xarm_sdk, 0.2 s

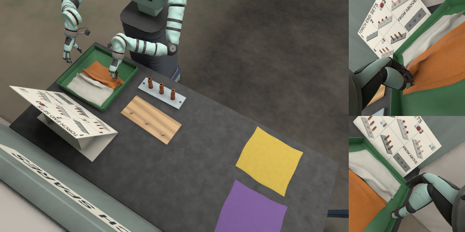R 586 -112 142, 0 0 -100, 100 -4 0, 75, tips 13 -4 104, 18 83 105, 3 83 105. L 536 94 41, 9 1 -100, -99 -14 -9, 2, tips 13 -32 104, 18 -46 105, 4 -46 105. Base. Camera 1015 725 1028, -38 -19 -91, -48 88 2
right.set_servo_cartesian([586.3, -112.1, 141.6, -179.9, 0.1, 87.8])
right.set_gripper_position(791)
right.move_thumb(12.5, -4.4, 104.5)
right.move_index(18.2, 83.3, 105.1)
right.move_middle(3.4, 83.1, 105.0)
left.set_servo_cartesian([535.7, 93.5, 40.7, -175.0, -0.2, -81.9])
left.set_gripper_position(21)
left.move_thumb(12.6, -31.5, 104.4)
left.move_index(17.8, -45.7, 105.2)
left.move_middle(3.5, -46.4, 105.3)
base.move(0.0, 0.0, 0.0)

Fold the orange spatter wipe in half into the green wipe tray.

right.set_servo_cartesian([586.2, -112.1, 141.5, -179.9, 0.1, 87.8])
right.set_gripper_position(792)
right.move_thumb(12.6, -3.5, 104.5)
right.move_index(18.2, 83.5, 105.0)
right.move_middle(3.5, 83.0, 104.9)
left.set_servo_cartesian([535.6, 94.0, 39.1, -175.0, -0.2, -81.9])
left.set_gripper_position(26)
left.move_thumb(12.6, -31.4, 104.6)
left.move_index(17.8, -46.1, 105.3)
left.move_middle(3.5, -46.8, 105.1)
base.move(0.0, 0.1, 0.0)
